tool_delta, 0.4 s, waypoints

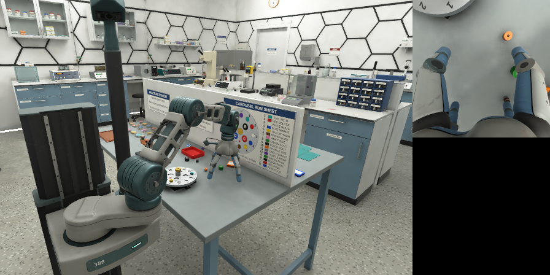R 97 523 1023, -3 100 -3, 77 4 63, 160, tips 0 -93 157, 93 0 158, 0 93 158, -93 0 158. Base. Camera 1407, 1 33 94, 100 -2 0

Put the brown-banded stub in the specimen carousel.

R515487501501500500500t500500500i500500500m500498501r500500500 B500500500
